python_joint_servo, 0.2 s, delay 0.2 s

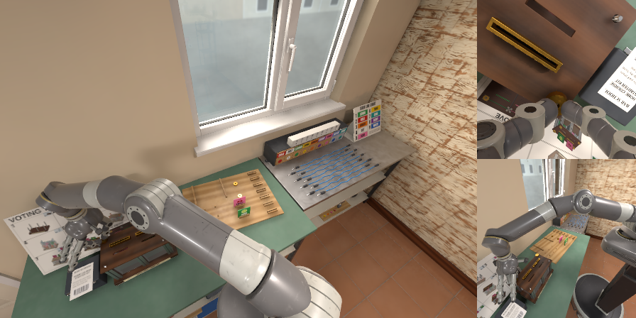R joints -50 69 23 46 -43 80 -95, 430 653 191, -4 3 -100, -77 64 5, 2, tips 0 -11 175, 30 122 159, 0 15 179, -30 122 159. Torso joints 871. Base. Camera 20 144 963, 71 -11 -70, -15 -99 0
arm.servo_j([-0.880, 1.207, 0.408, 0.806, -0.757, 1.389, -1.666])
arm.gripper.move(0.002)
arm.move_thumb(0.000, -0.011, 0.175)
arm.move_index(0.030, 0.122, 0.159)
arm.move_middle(0.000, 0.015, 0.179)
arm.move_ring(-0.030, 0.122, 0.159)
torso.move(0.871)
base.move(0.000, 0.000, 0.000)

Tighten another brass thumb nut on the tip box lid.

arm.servo_j([-0.877, 1.208, 0.404, 0.833, -0.745, 1.338, -1.321])
arm.gripper.move(0.000)
arm.move_thumb(0.000, 0.009, 0.164)
arm.move_index(0.030, 0.110, 0.169)
arm.move_middle(0.000, -0.023, 0.157)
arm.move_ring(-0.030, 0.110, 0.169)
torso.move(0.872)
